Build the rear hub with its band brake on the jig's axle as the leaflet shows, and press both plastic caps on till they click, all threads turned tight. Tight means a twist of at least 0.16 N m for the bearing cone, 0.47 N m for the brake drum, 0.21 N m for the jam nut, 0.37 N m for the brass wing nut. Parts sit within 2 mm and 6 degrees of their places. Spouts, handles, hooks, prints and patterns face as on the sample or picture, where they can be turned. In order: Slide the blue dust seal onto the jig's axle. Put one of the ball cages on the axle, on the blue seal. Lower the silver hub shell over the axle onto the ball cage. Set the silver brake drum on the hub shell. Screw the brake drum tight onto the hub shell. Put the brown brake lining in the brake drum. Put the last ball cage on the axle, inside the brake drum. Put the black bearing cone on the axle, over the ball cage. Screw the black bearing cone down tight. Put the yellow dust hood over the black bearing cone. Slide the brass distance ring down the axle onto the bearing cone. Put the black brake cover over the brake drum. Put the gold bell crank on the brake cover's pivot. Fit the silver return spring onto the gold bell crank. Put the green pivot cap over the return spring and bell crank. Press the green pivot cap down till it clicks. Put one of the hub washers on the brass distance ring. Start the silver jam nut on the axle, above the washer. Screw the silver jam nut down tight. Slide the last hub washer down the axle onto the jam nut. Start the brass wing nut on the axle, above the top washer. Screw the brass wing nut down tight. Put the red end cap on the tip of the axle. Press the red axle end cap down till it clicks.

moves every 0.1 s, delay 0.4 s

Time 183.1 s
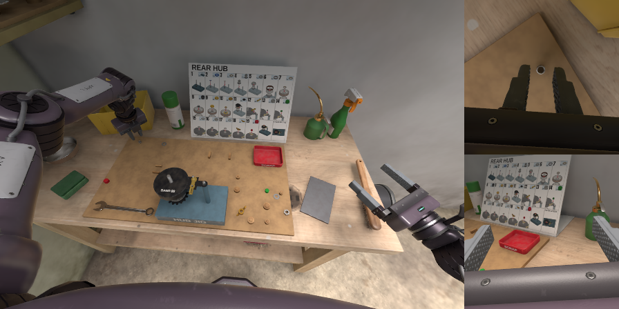C551 R589603316456500590590500544110e629539213 L398644391480596518568500573025e414553307

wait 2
L499505497
L499510497501499501500
L499514498
L499515498500500500500
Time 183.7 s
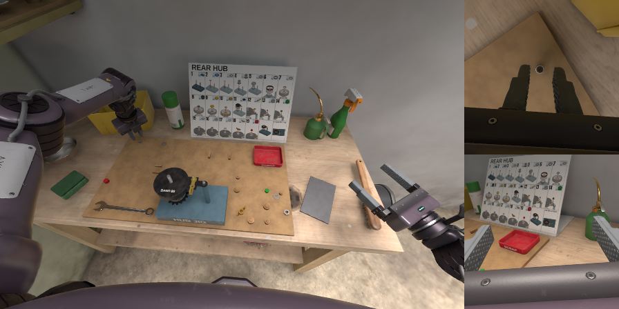C551 R589602316456500590590500544110e629539213 L398644391480596518568500573025e414553307

L500512498
L500508499
L500503498
L500501497
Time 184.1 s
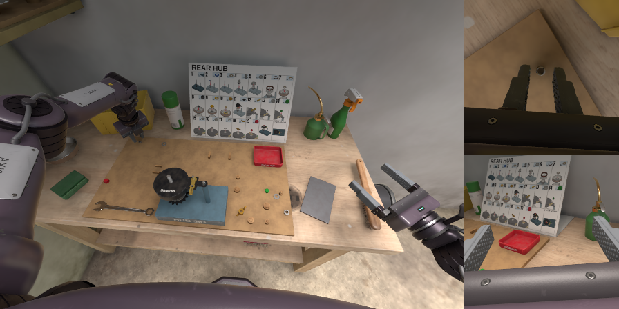C551 R589602316456500590590500544110e629539213 L398649391479596519568500574025e415557307

hold
L499500498500500500484
hold
hold
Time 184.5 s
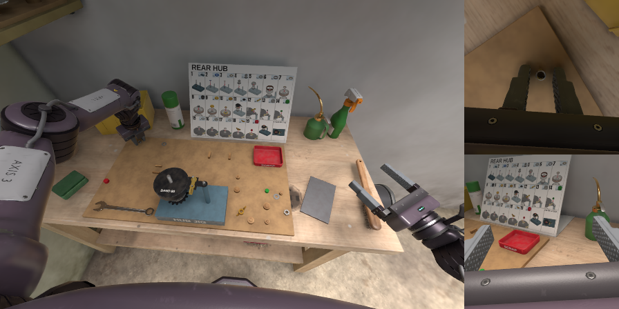C551 R589603316456500590590500544110e629539213 L398652391480596519568500574025e416558307

L500499498
hold
hold
hold
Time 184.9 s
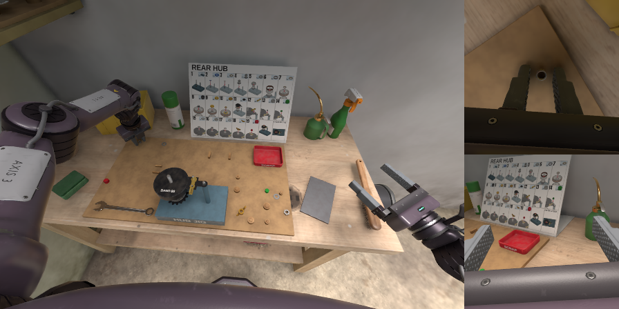C551 R589603316456500590590500544110e629539213 L398653391480596519568500574022e416559308

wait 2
L500493497500500500497
L502487495
L510480488
L519475480
L525473474
